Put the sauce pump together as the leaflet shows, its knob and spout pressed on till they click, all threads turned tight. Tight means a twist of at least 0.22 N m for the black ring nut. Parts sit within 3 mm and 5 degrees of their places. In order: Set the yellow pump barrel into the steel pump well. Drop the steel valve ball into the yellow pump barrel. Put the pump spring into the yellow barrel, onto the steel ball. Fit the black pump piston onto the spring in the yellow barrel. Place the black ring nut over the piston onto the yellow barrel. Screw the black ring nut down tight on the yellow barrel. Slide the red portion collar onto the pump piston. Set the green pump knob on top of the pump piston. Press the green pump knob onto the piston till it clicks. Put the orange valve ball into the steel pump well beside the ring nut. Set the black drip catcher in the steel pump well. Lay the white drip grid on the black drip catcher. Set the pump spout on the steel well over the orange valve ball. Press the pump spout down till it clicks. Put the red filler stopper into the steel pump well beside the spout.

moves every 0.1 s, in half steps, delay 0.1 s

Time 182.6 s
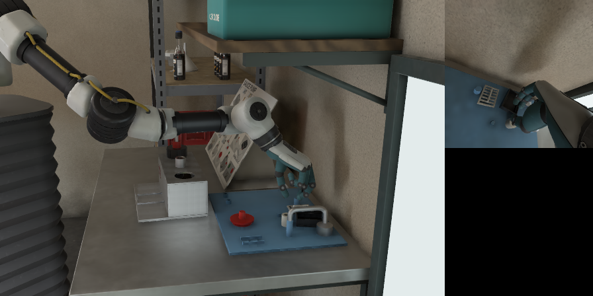C517 R546611513500600500599500487018t515530624i524564625m506564625r490540566l478539560e441557501

R499520504
hold
hold
R496496501500500500500
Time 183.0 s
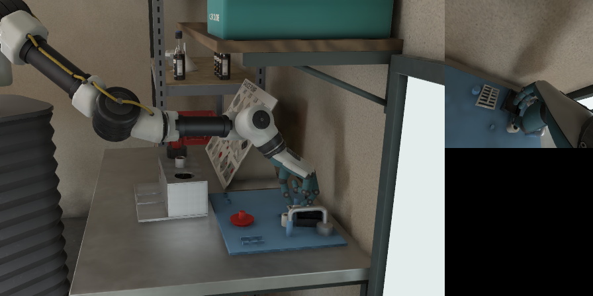C517 R546614513500600500599500487018t515530624i524564625m506564625r490540566l478539560e442558503

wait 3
R496496501
hold
R496494499
hold
R496494499
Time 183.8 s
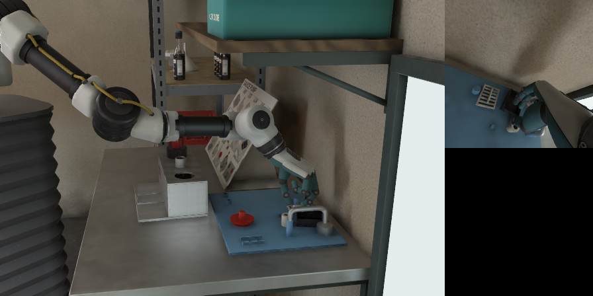C517 R546614513500600500599500487018t515530624i524564625m506564625r490540566l478539560e442558503

hold
hold
R498510498500498500500
R497524497
R498532498500498500500
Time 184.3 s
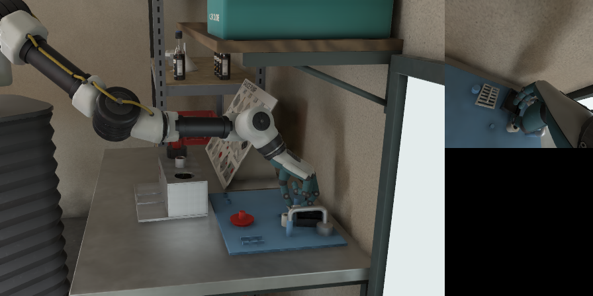C517 R546618513500600500599500488018t515530624i524564625m506564625r490540566l478539560e442558505

R496530501t500505500i499495500m500496500
R496524501
R496514501t500505500m500496500
R496506501t500505500i500495500m500496500
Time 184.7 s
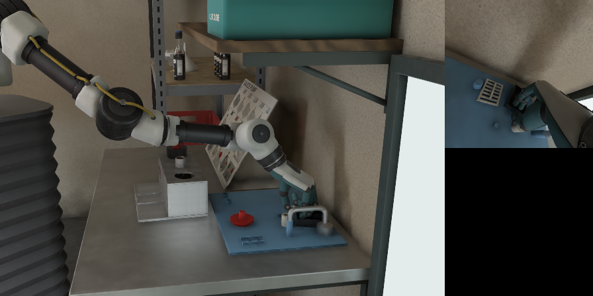C517 R546623513500600500599500488010t515535624i523559625m506560625r490540566l478539560e442559509

Rt500504500i500495500m500496500
Rt500504500i500495500m500496500
Rt500504500i500495500m500495500
Rt500505500i500495500m500495500
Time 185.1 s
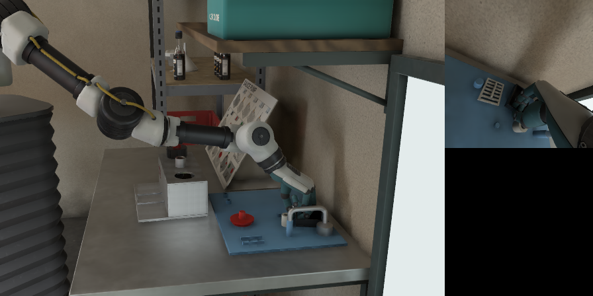C517 R546623513500600500599500488001t515539625i524554626m506555625r490540566l478539560e442559509

Rt499500500i500500499m500495500
Rt500507497i499497498m500498498r500500499l500500499
Rt501514494i498494497m500496496r500500497l500500497
Rt502520492i498492497m499494496l501500497
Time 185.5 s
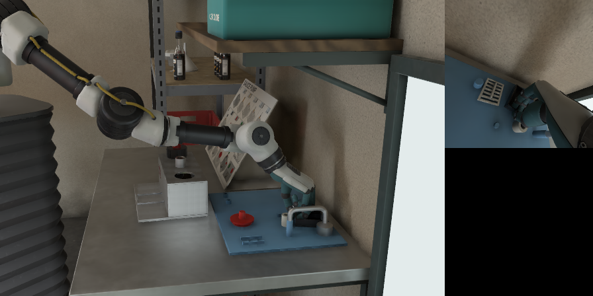C517 R546623513500600500599500488000t515540624i524554625m506554625r490540565l478539559e442559509

R496484501t502518493r500500497
R496464501m499493497r500500497l501501498
R491438508499504496500l501501498
R485420524495512495500t502516494i498491497r500500497l500500498
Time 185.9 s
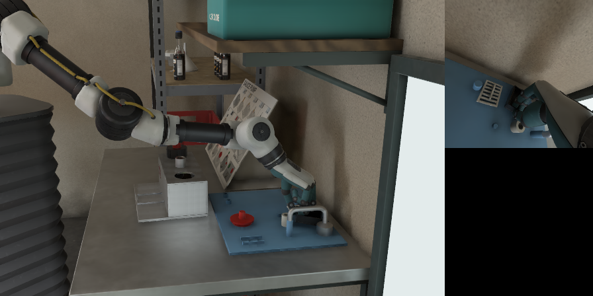C517 R546618513501600500599499487000t515541624i523554625m506554625r490540562l479540556e441559505

R474412542492520490500r500500497l500500498
R462416561490526484500
R445430569489528480500r500501497l500501498
R429442571491528479500
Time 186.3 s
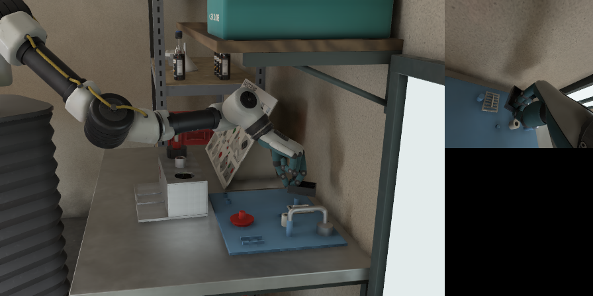C517 R540602524511599492595488472000t515541624i523553626m506554625r490540559l479540553e437563501

R413454562495524478500
R400466550499518478500r499501499l500501498
R389476536502510479500
R386482523502504483500
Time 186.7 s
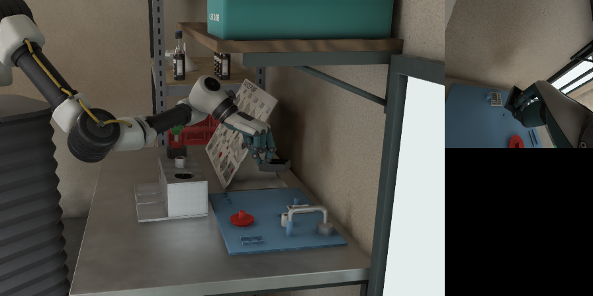C517 R521594534525596489588473460000t515541624i523553626m506554625r490542557l478542551e426571497

R384488513503498487500r500501499
R382494505506494489500
R384498501506490490500
R383500497505486493500
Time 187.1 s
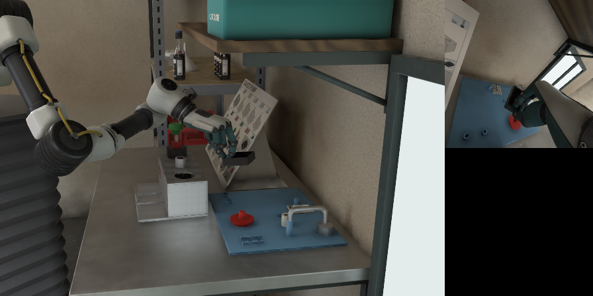C517 R498592535534594494586466462000t515541624i523553626m506554625r490542556l478542551e413572483

R382502495505484493500
R382504493505482493500
R382508493503480495500
R384512492503478495500
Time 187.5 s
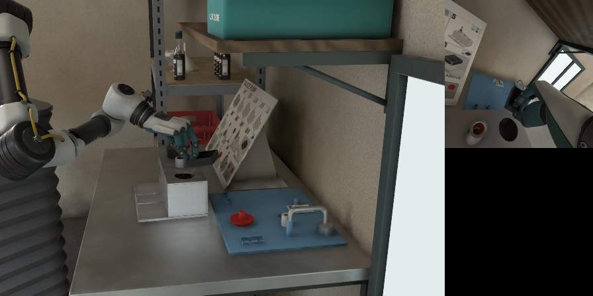C517 R472593532540592502588462472000t515541624i523553626m506554625r490542556l478542551e397569469

R386516494501476496500
R385520496500474498500
R388524504498472502500
R396532512495468507500
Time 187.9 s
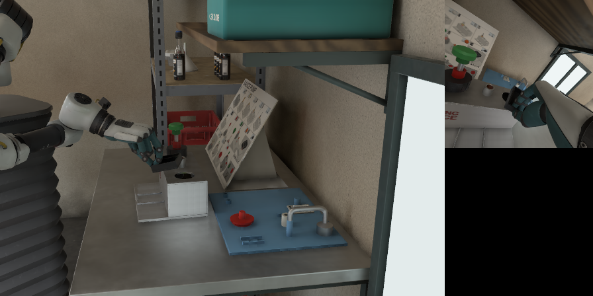C517 R452597531541591508591461486000t515541624i523553626m506554625r490542556l478542551e368565463

R417540522490466512500
R446546534488468519500
R477548544485470524500
R500546549485472526500
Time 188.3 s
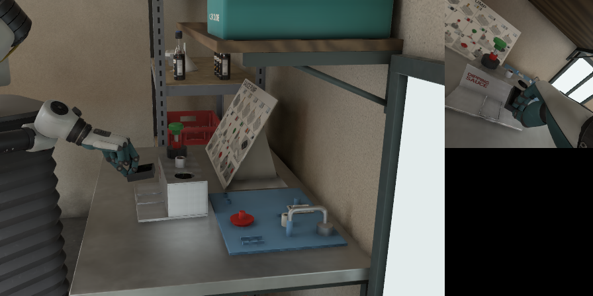C517 R439605536528596508595471508000t515541624i523553626m506554625r490542556l478542551e348567471

R512546546487478525500
R516546537490484521500
R511536524494492511500
R504526511497496505500
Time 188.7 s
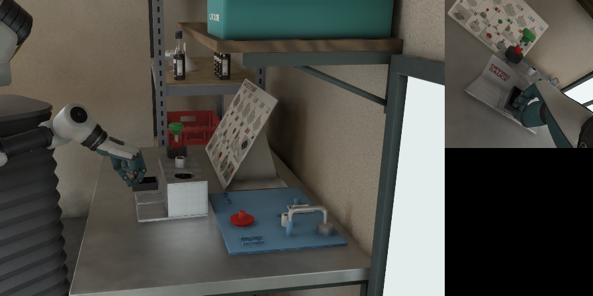C517 R442615543514599503597485522000t515541624i523553626m506554625r490542556l478542551e355576479

R499516504
R498508502
R500504502
hold
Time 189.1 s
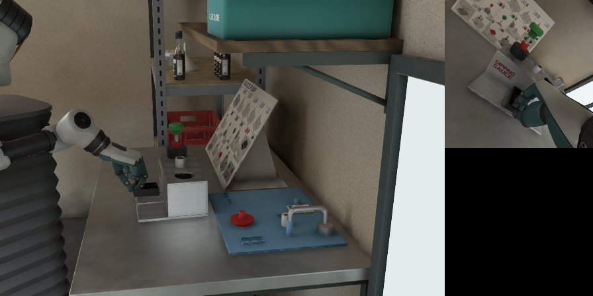C517 R442618543514599503597486522000t515541624i523553626m506554625r490542556l478542551e355576480

R501500504
hold
hold
hold
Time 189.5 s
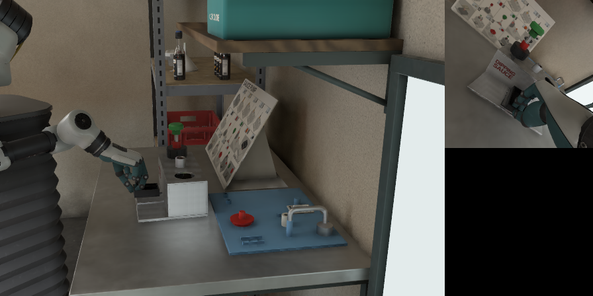C517 R442618543514599503597486522000t515541624i523553626m506554625r490542556l478542551e355576480

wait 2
R501498504
R503500503
Rt502515494m500492495
R501498504
hold
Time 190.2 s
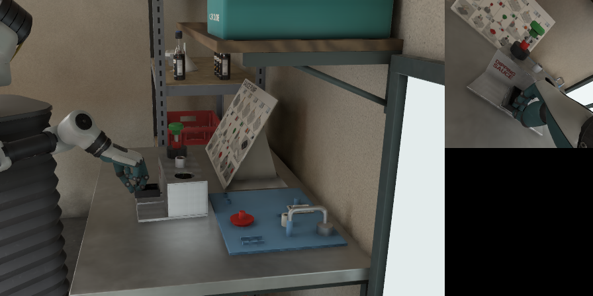C517 R442618543514599503597486522000t515541624i523553626m506554625r490542556l478542551e355576480

hold
R505498503502502500500
R511502506502504502500
R513506505
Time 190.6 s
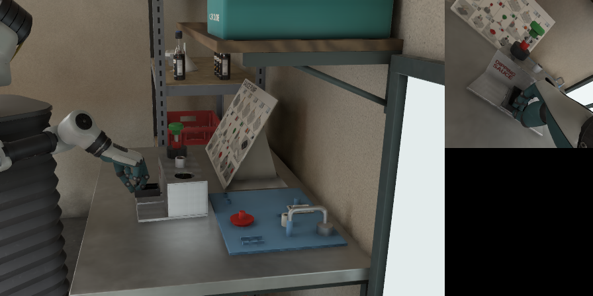C517 R443618544514599504597486521000t515541624i523553626m507554624r490542556l478542551e357576479

R511508506502502500500
R507510505
R503512503
R499508506
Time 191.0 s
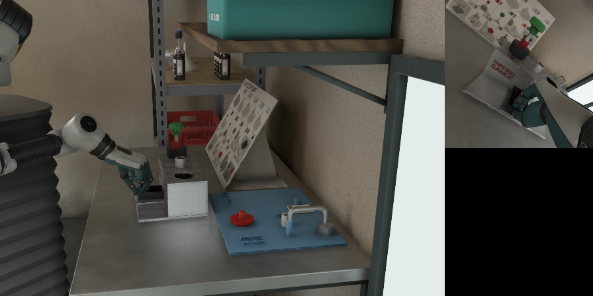C517 R445621544514599505597486520000t515540624i523553625m507554624r490542556l478542551e359577479

R500504508
R500500508
R500498508t502512496i499494498m499495498
R499498506t501504499i500498499m500498499
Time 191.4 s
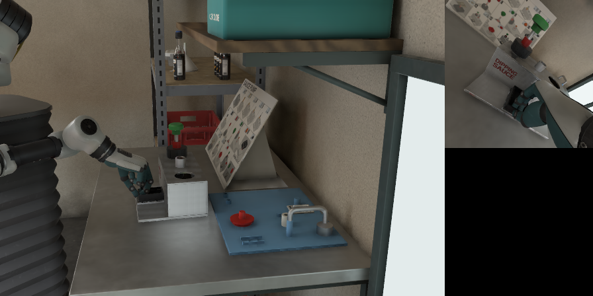C517 R445622545514599505597486520000t515540624i523553625m507554624r490542556l478542551e358578481

Rt500499500i500501500m500501500
Rt500497500i500503500m500503500
Rt500495500i500505500m500505500
Rt501493500i500508500m500508501r500500503l500498504
